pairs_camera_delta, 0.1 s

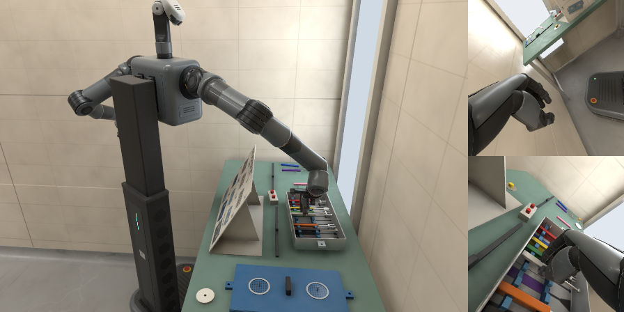R 290 229 1359, -1 91 41, 6 -41 91, 7, tips 17 34 124, 24 57 125, 6 57 124, -14 43 56. L -492 4 1846, 1 91 41, -100 1 1, 19, tips 17 -29 123, 25 -65 124, 6 -64 124, -13 -40 67. Base. Camera 810, -1 -91 -40

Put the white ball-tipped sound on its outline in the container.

R: position x=+0 y=+7 z=+3 rotation rx=-0.1 ry=+0.1 rz=-0.3 grip=-7 thumb thumb_x=+3 thumb_y=+18 thumb_z=-6 index index_x=-1 index_y=-11 index_z=-4 middle middle_x=+0 middle_y=-7 middle_z=-3 ring ring_x=+0 ring_y=+0 ring_z=+0 | L: position x=+0 y=+0 z=+0 grip=+1 thumb thumb_x=+1 thumb_y=+0 thumb_z=+0 index index_x=+0 index_y=+0 index_z=+0 middle middle_x=+0 middle_y=+0 middle_z=+0 ring ring_x=+0 ring_y=+0 ring_z=+0 | base forward=+0 left=+0 turn_left=+0.0
